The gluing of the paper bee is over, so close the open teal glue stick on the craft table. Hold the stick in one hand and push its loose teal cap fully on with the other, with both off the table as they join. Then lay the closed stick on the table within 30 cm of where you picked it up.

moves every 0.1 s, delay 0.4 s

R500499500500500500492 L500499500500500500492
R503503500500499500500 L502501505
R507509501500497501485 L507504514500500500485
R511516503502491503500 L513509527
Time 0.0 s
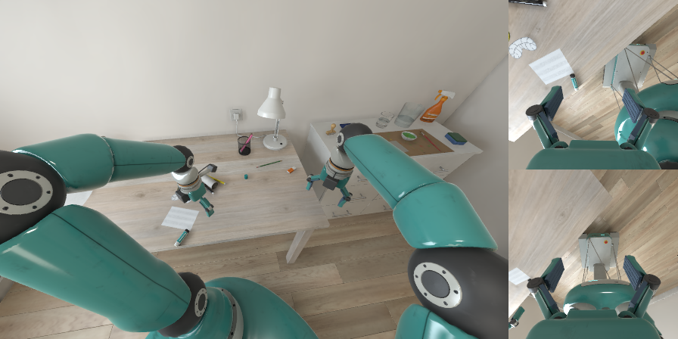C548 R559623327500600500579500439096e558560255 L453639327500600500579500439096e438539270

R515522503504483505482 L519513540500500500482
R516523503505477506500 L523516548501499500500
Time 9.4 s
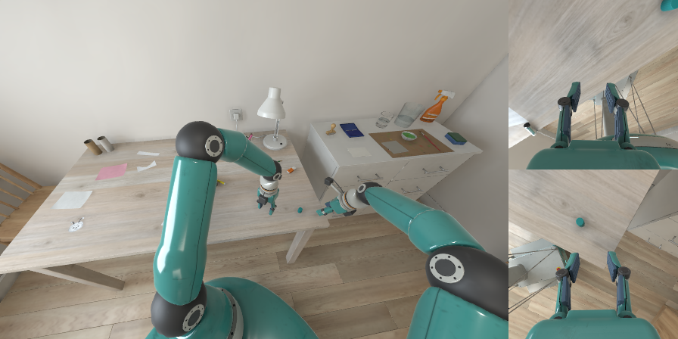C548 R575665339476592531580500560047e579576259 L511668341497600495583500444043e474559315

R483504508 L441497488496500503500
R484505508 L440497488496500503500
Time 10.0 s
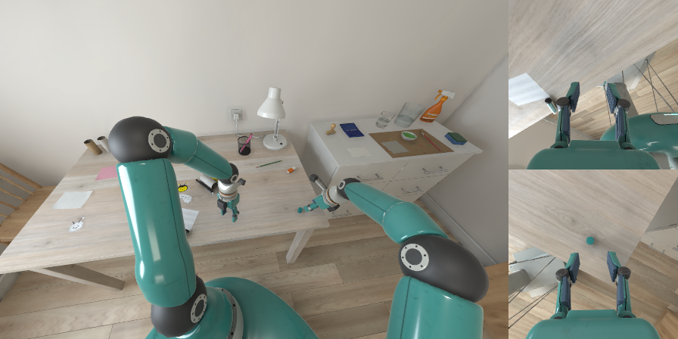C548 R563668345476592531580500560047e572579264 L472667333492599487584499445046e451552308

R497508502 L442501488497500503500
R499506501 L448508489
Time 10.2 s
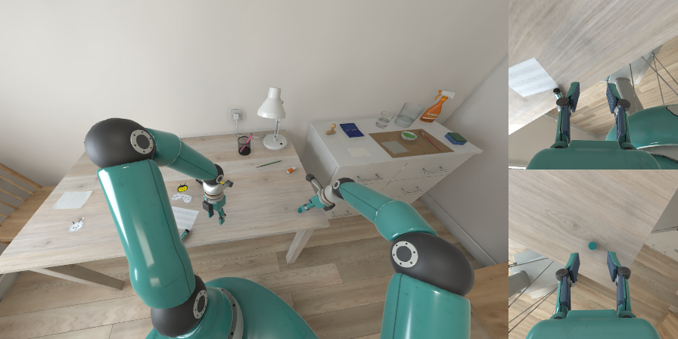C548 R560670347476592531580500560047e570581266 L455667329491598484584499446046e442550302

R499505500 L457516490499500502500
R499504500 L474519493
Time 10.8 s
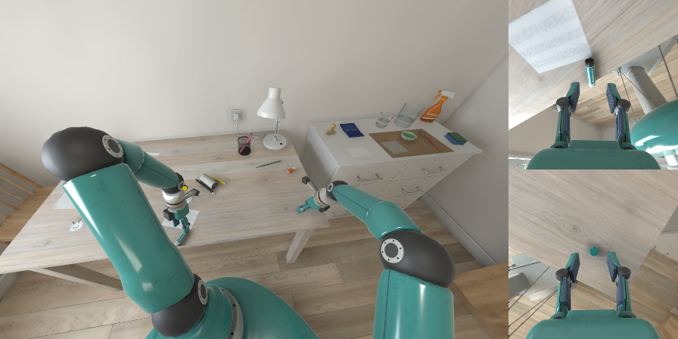C548 R559675348476592531580500560047e569584268 L425672322488597479584499446046e433551299

hold
hold
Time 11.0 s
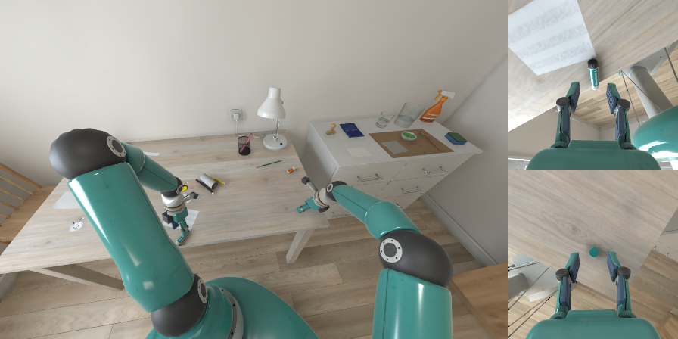C548 R559675349476592532580500560047e569585268 L424676322487597479584500446046e431554302

hold
R500499500 L499499500
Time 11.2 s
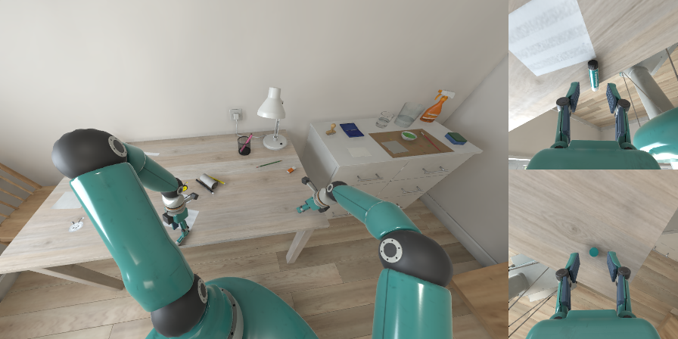C548 R559675348476592531580500560047e569585269 L424676322487597479584500446046e431555303

R500499501 L499499501
hold
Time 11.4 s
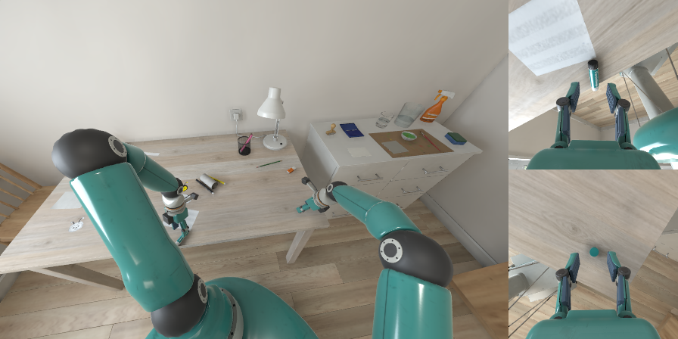C548 R559675348476592532580500560047e569585268 L424676322487597479584500446046e431554303

hold
hold
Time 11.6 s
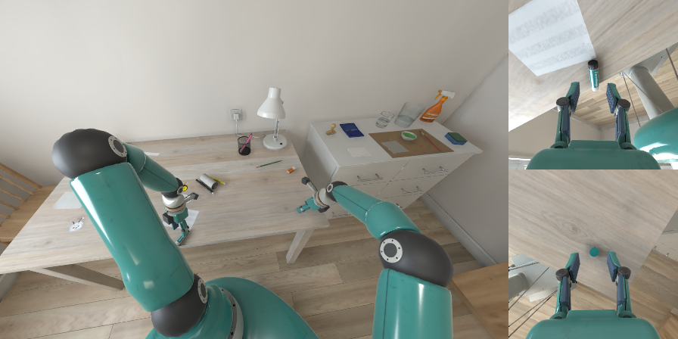C548 R559675349476592532580500560047e569585269 L424676322487597480584500446046e431555303

R499504500500500500495 L500504498500498500497
R498510501500500500490 L500510497500496500492
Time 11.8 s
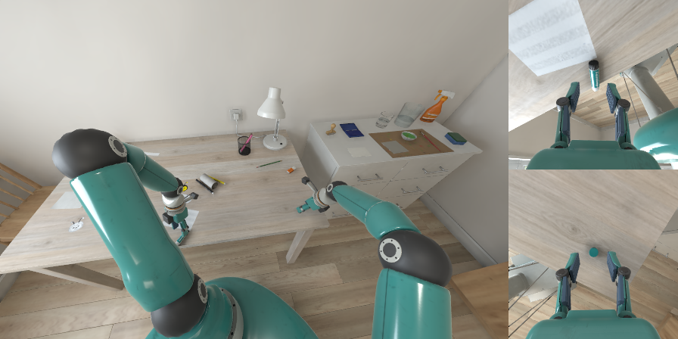C548 R559675349476592532580500560047e569585269 L424676322487597480584500446046e431555303

R498517503 L499516497500493500500
R498520504500501500486 L499520496500491500487
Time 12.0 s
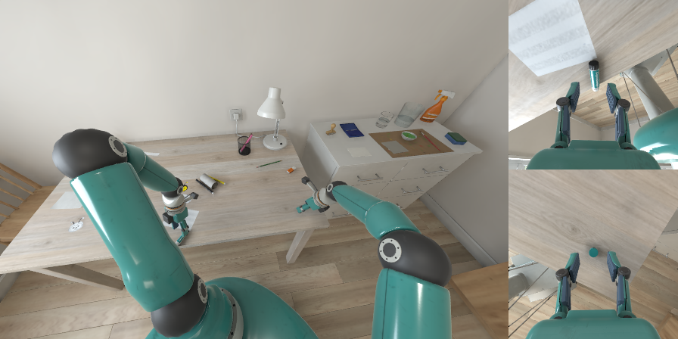C548 R559676349476592532580500560047e569585269 L424676322487597479584500446046e431555303

R498517503 L499517497500494500500
R498512502501500500500 L499512498
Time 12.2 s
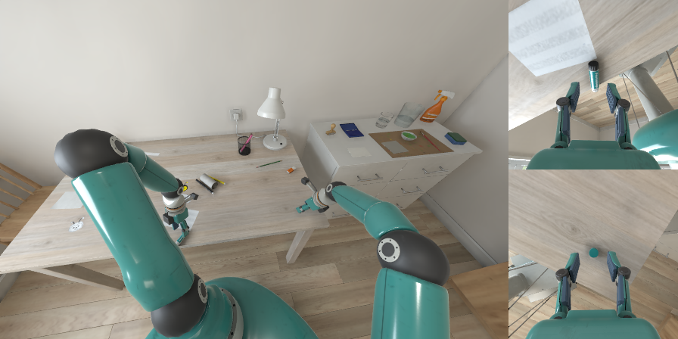C548 R558678349476592531580500560047e569587270 L424678322487597479586500449045e430556304

R499506501 L499506499
R499502501 L499503499
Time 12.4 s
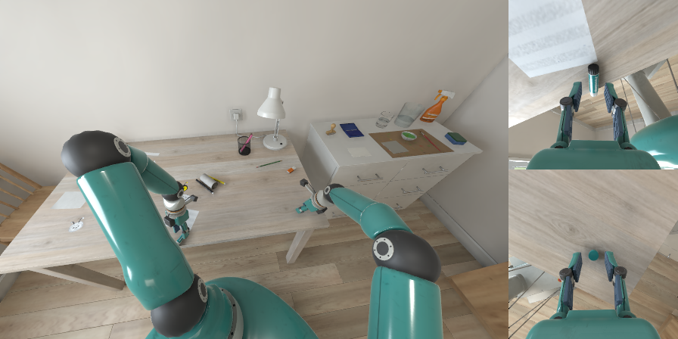C548 R558683350476592531580500559033e569590271 L424683321489597478589500455033e428559307

hold
L500499500
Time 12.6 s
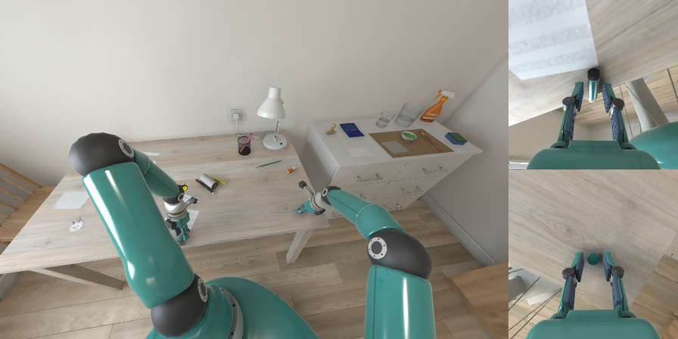C548 R558685350476592532581500559033e569592272 L424686321489597478590500456033e428561308

R500499499
R500499499500500500467 L500498500500500500467
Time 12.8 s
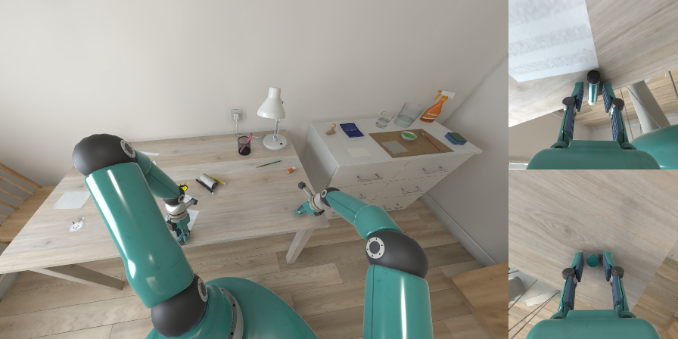C548 R557687351476592532580500559033e569593272 L423687320489597478590500456033e427562310

hold
hold
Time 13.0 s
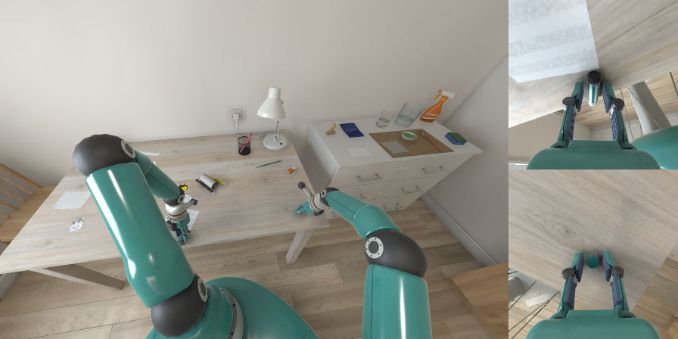C548 R557687351476592532580500559033e569594272 L424687320489597478590500456033e427563310

hold
hold
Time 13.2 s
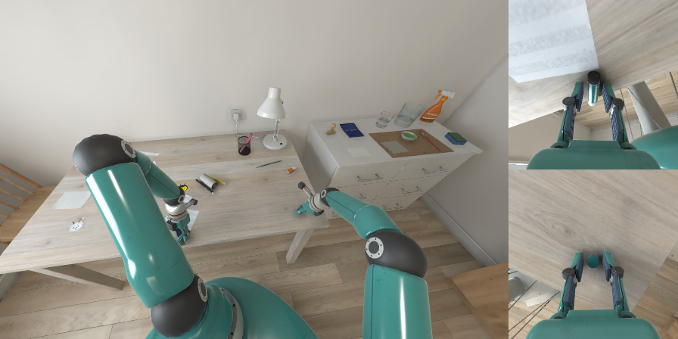C548 R557687351476592532580500559033e569594272 L424687320489597478590500456033e427562310

hold
hold
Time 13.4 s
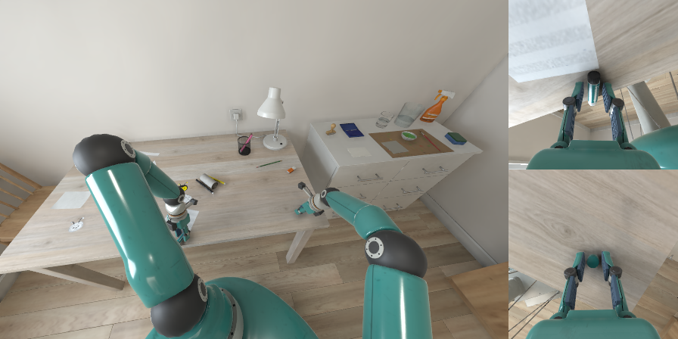C548 R557687351476592532580500559019e569593272 L424687321489597478590500456024e427562310

hold
R500489500 L500489500
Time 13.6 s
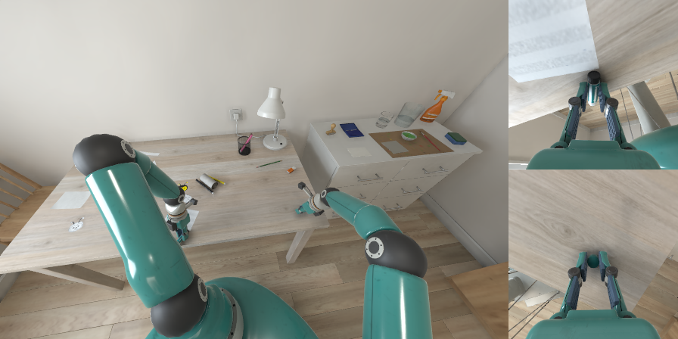C548 R557687351476592532580500559019e569593272 L424687321489597478590500456018e427562310

R499478499500501501500 L502477501
R494470497500505510500 L514467505499496499500
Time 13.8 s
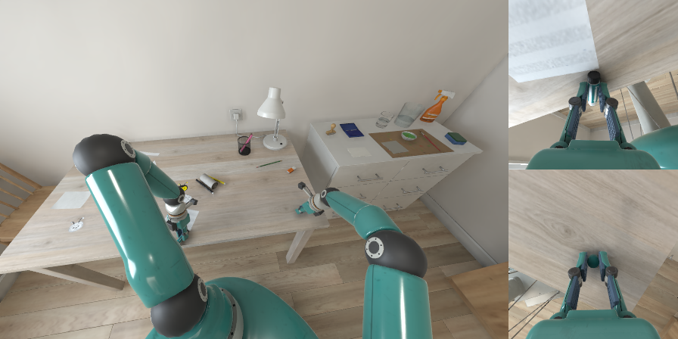C548 R557687351476592532580500559019e569593272 L424687321489597478590500456018e427562310

R488468496500509519500 L528464511498490499500
R485473495500512525500 L542473518497482498500
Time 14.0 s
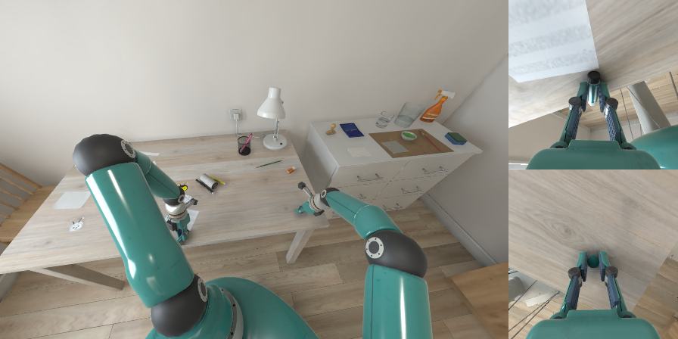C548 R557687351476592532580500559019e569593272 L424687320489597478590500456018e427562310

R483480494500513528500 L551485522495475497500
R481485494500512528500 L554492524495472497500
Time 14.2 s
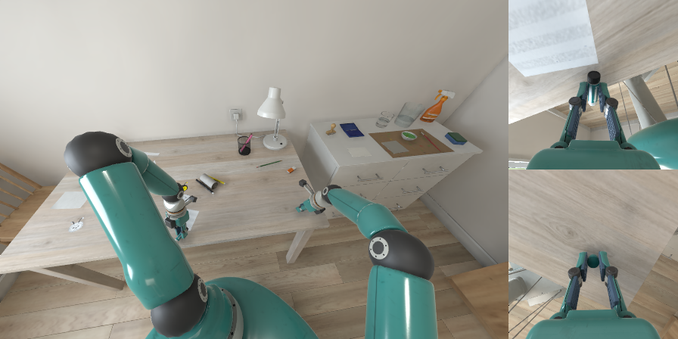C548 R557681351474591533581502558019e569590271 L425681321489597478590500457018e429559307

R480487494500512527500 L555495525495472497500
R480489493500512526500 L556495524495471497500
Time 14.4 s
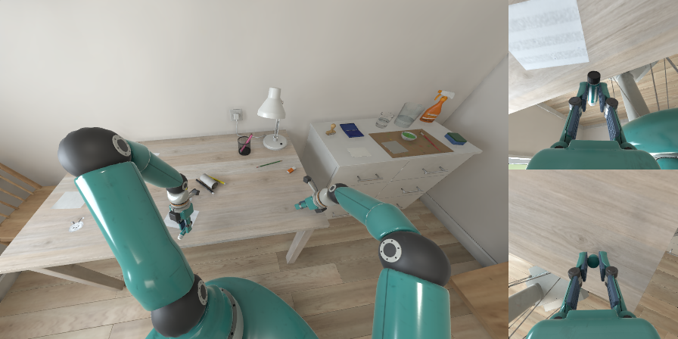C548 R553673349459584536585520549019e572586268 L435672326494597475596498470018e434554304

R480490493500513526500 L556495524495471496500
R479491494500513527500 L555496525495471496500
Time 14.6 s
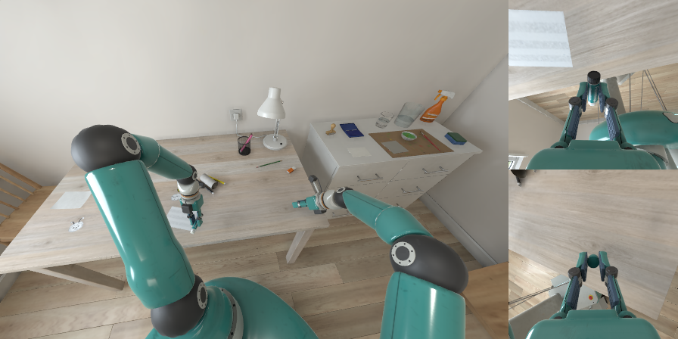C548 R549670348446574541583538541019e575585266 L447670331501595470600496491018e437555308

R479491494500513527500 L555496525495471497500
R478492495500513528500 L556496525495471497500
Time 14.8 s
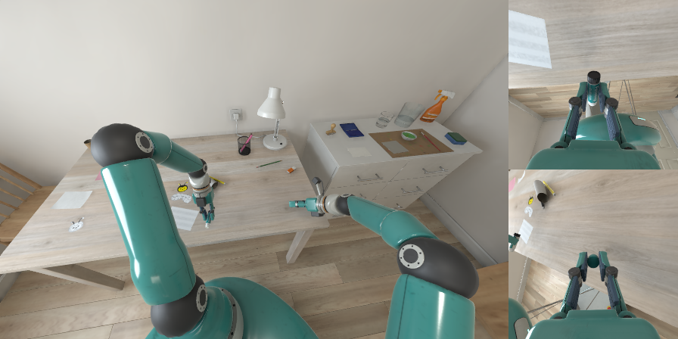C548 R545668347439565545579550535019e576585265 L456670335507594468600495507018e439557310

R477492496500514529500 L555495525496472497500
R474495499500513526500 L550496523497477498500
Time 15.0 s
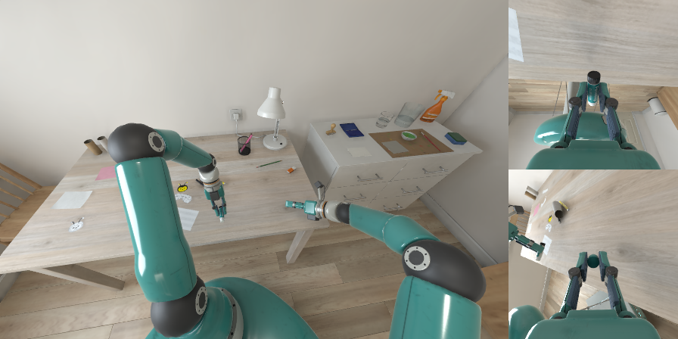C548 R540666345431549553568569526019e579586264 L471668342519593467594493534018e445560316

R472497502501510520500 L544497520497484498500
R475500504501506511500 L533497515498491498500
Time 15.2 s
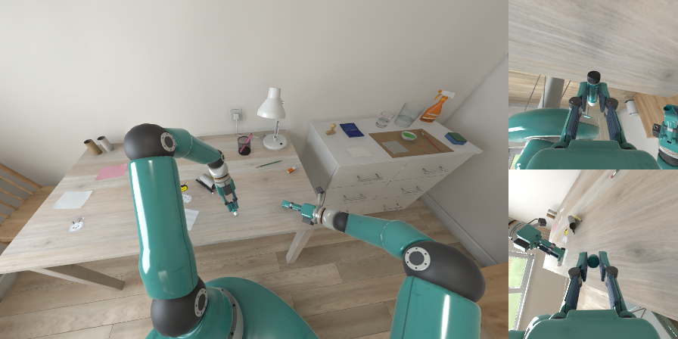C548 R536665344428538558558579521019e579587264 L481668346525591468587494549018e447562317

R482501504500502504500 L521498510500496499500
R490500502 L510499504
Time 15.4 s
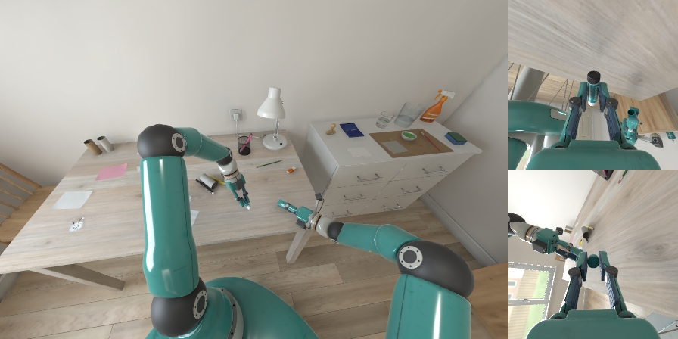C548 R531664343428522566542590515019e579590266 L493667351532590471576494565018e451564320

hold
hold
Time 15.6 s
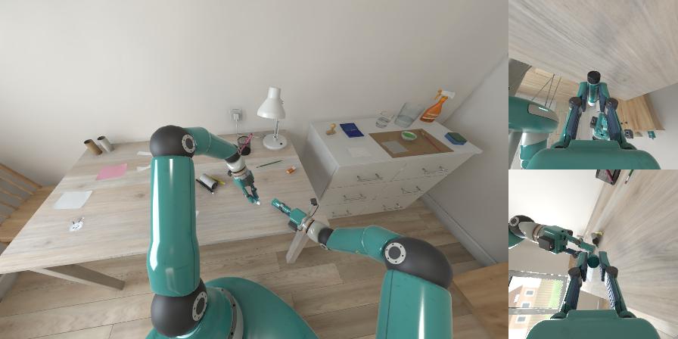C548 R523664344431512571530594514019e575594270 L503666355536589472569495573018e457567323

hold
hold
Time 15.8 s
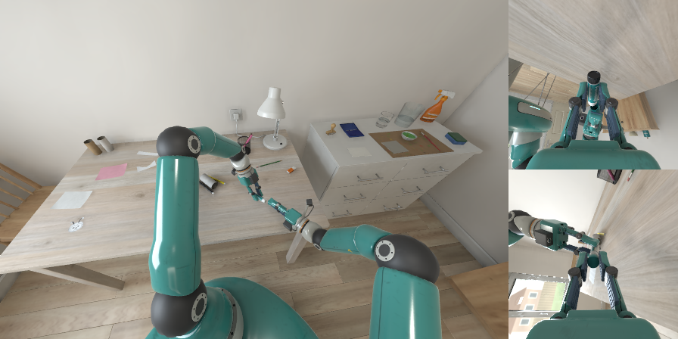C548 R521664345431511571529595513019e573594270 L505666357537589473568494573018e458567324

hold
hold
R498500503 L499498500500498500500
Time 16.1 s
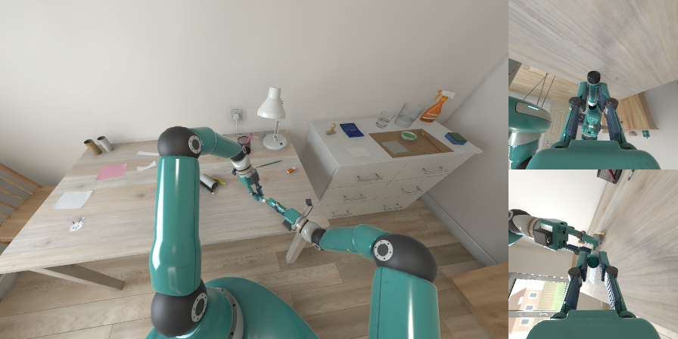C548 R521664345431512571529595513019e573595271 L506666357537589473568494573018e458567324

R496501505 L499498499499497500500
R495501504
R496500503
R497499501
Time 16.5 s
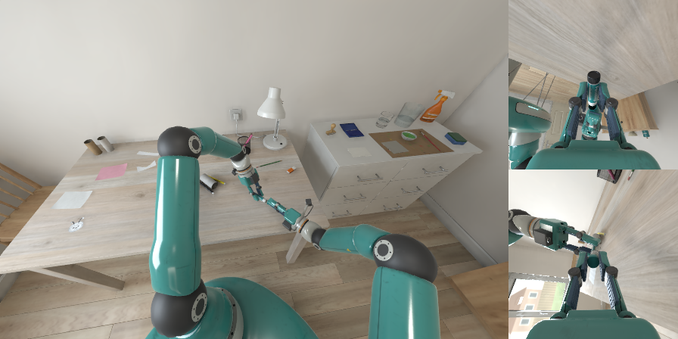C548 R521664345431512571529595513019e573595271 L506666357537589473568494573018e458567324

R497498500
R497500499
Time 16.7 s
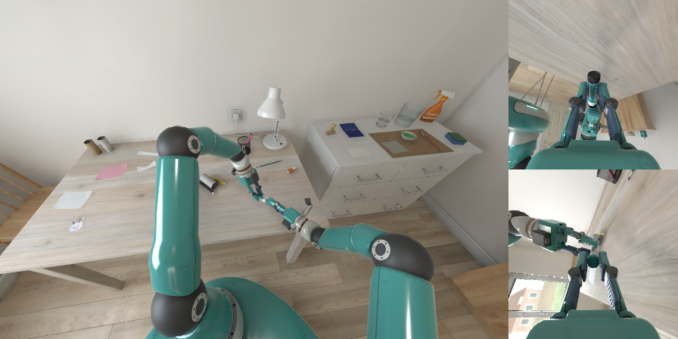C548 R520665347430512571529595513019e572596272 L506666357538589473566495575018e458567324

R498501499
R498500498 L499499499500497501500
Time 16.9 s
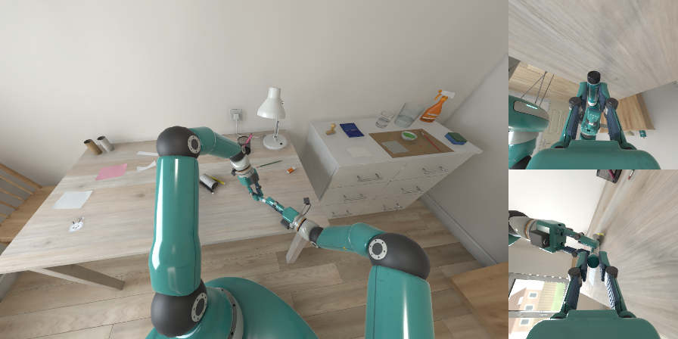C548 R519665347430512571529595513019e571596272 L505666357538589473566495575018e458567324

R498499498 L498498498499493501500
R497498498 L498498497498489501500
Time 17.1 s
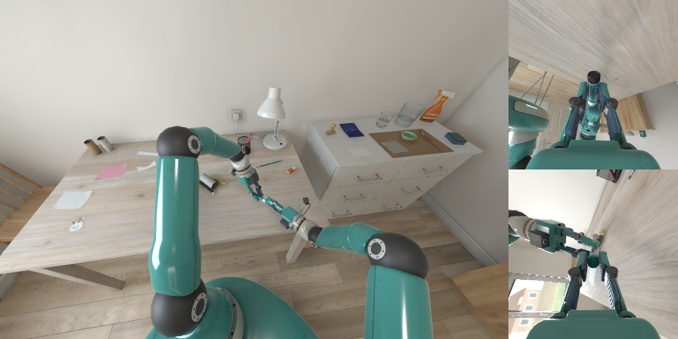C548 R519665347431512571530595513019e571596272 L505666357538589473566495575018e458567324

L497498496497486501500
L497498496497484501500
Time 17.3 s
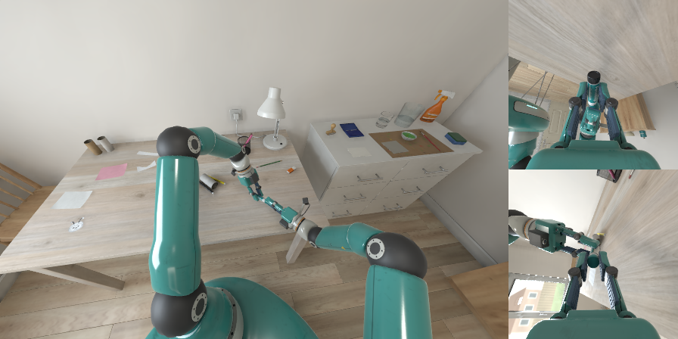C548 R518666347431511571529595514019e571596272 L505666357537589473566495575018e458567324

L497499496498484502500
R497499499 L498498497498488501500
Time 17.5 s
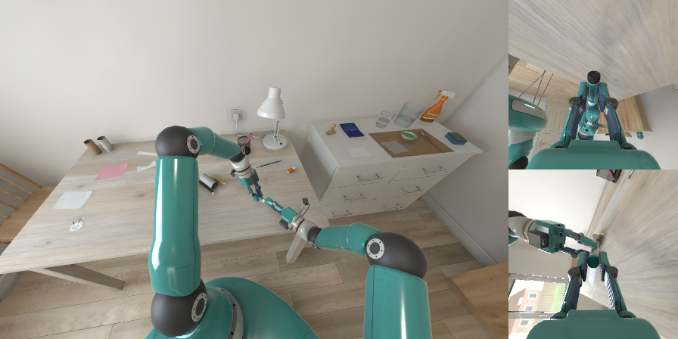C548 R518666347431511571529595513019e570596272 L505666356538589474561497579018e457566323

R497499501 L498498498499492501500
R495500502 L499499499499495501500
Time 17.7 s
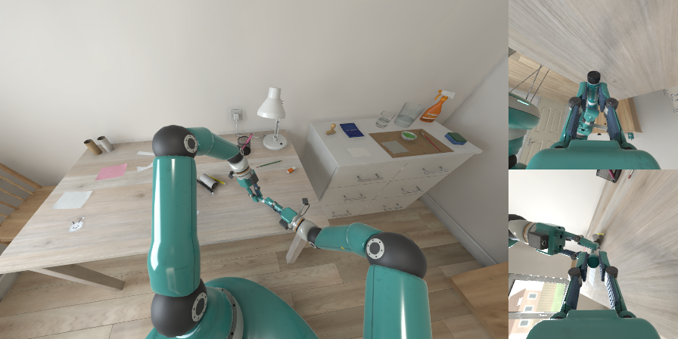C548 R518666347431512571530595513019e570596272 L504666355540589476552499586018e455565322

R494500502
R496500501
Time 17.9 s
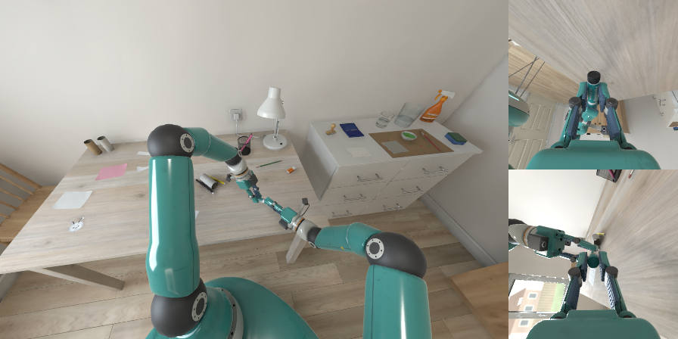C548 R518666347431512571530595513019e570596273 L504666354541589479542502591018e455564321

R498499500
hold
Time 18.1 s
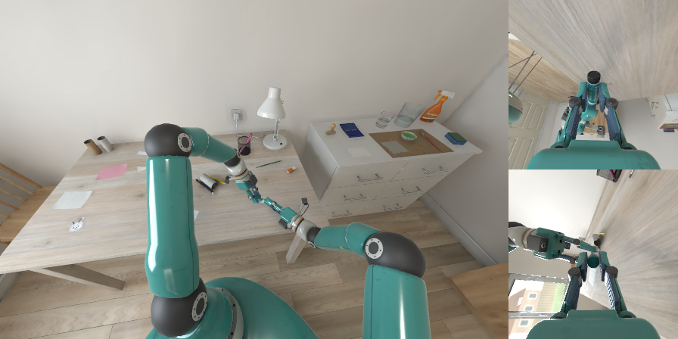C548 R517666348431512571530595513019e570596273 L503666353542589480538502592018e454563320

hold
R495500501 L501498499500500499500
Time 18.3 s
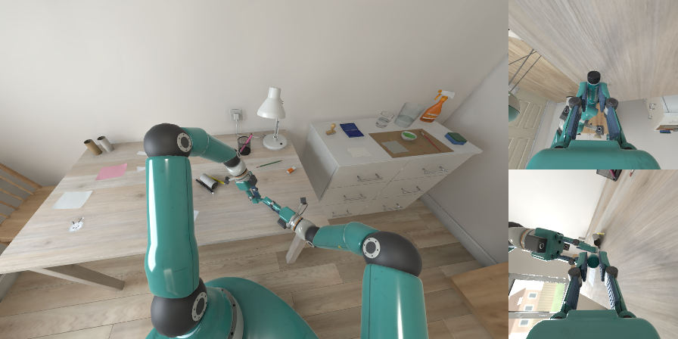C548 R516666348431512571530595513019e569597273 L503666353541589481537503593018e454563320

R492500502
R490501503
R489501503
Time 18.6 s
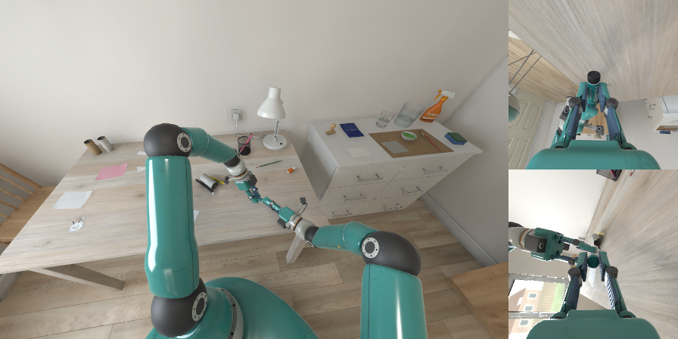C548 R516666348431512571530595513019e569597273 L503666353541589481537503593018e454563320

R489502503 L504498497
R488502503
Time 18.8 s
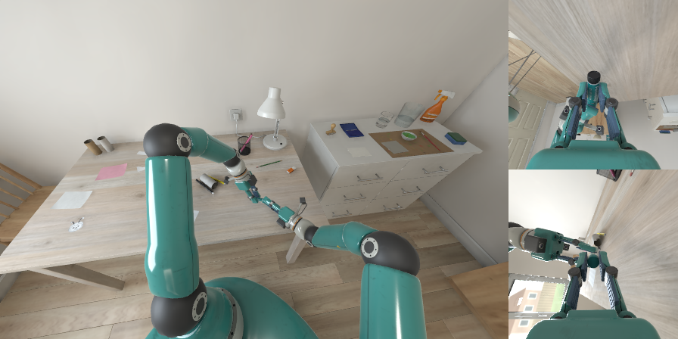C548 R515666349431511571529595513019e568597274 L503666354541589481537503593018e454563320

hold
R489501501
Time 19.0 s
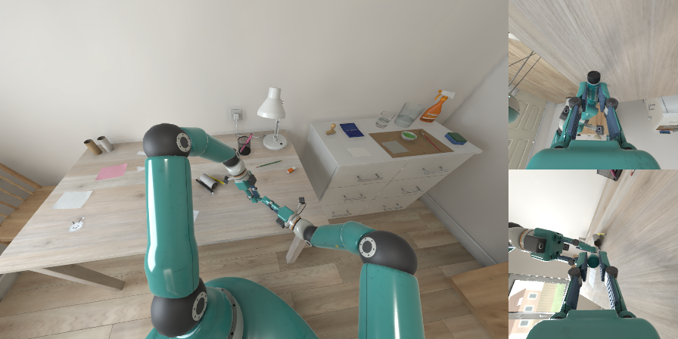C548 R515666349431511571529595514019e568597274 L502666354541589481537502593018e454563320

hold
hold
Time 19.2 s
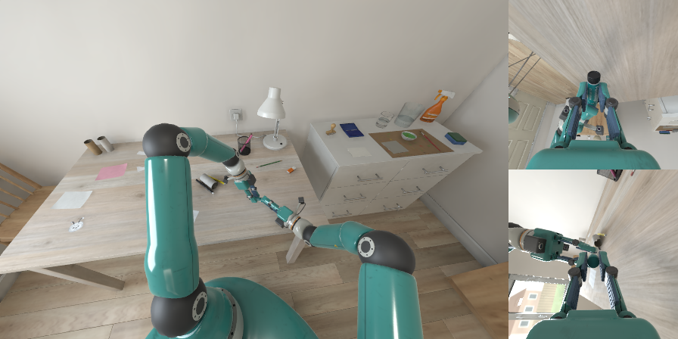C548 R514666350431511572529595514019e567598274 L502666355540590482537502593018e454563320

R494500500
R498499498
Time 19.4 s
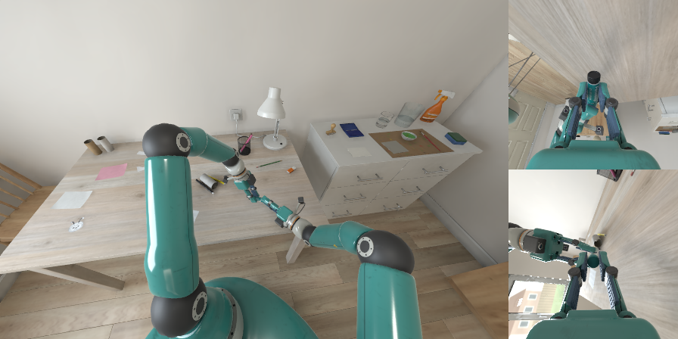C548 R514666349431511572529595513019e567598274 L502666355540590482537502593018e454563320

R501499498
R503498497
R503498497
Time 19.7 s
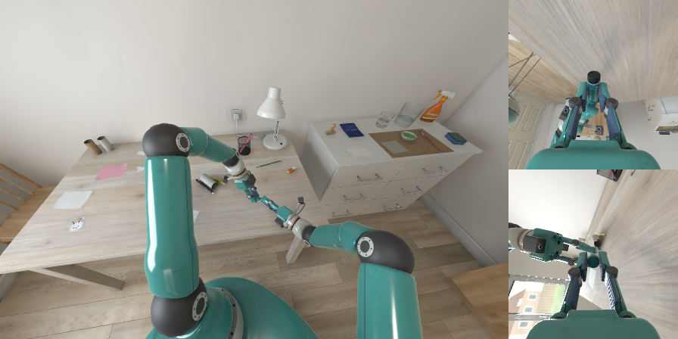C548 R515666349431511572529595513019e567597274 L502666354540590482537502593018e454563320

R504497498
hold
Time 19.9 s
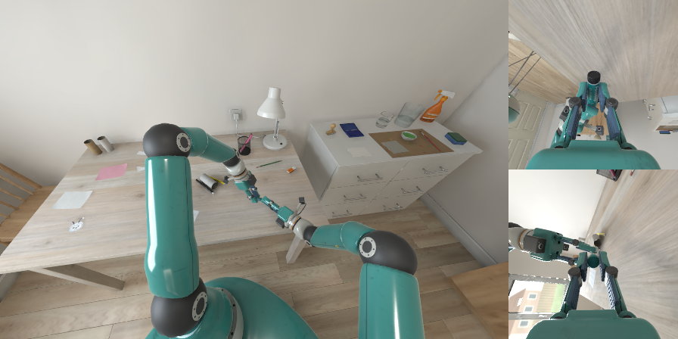C548 R515666349431512571529595513019e568597274 L503666354541589481537503593018e454563320

hold
hold
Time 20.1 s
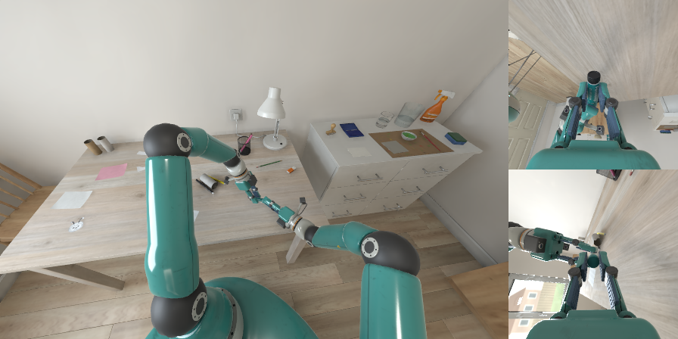C548 R516666348431512571530595513019e568597273 L503666353541589481537503593018e454563320

R502498499500500500531
hold
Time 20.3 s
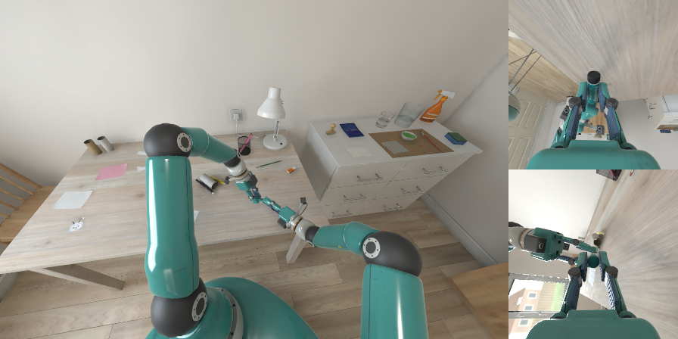C548 R516666348430512571530595513019e569596273 L504666353542589480537503593018e454563320

hold
hold
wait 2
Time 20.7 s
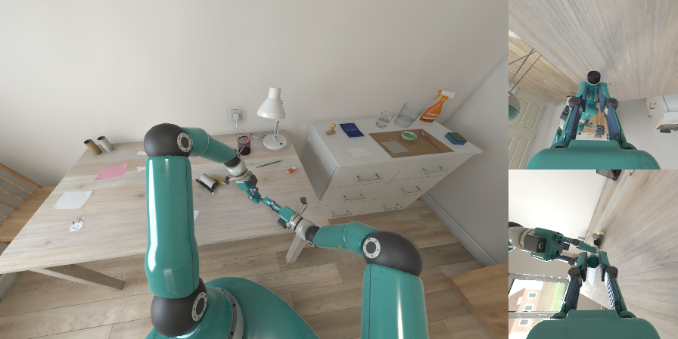C548 R516666348430512571530594513019e569596273 L504666353542589480537503593018e454563320

R502498497
R508497494
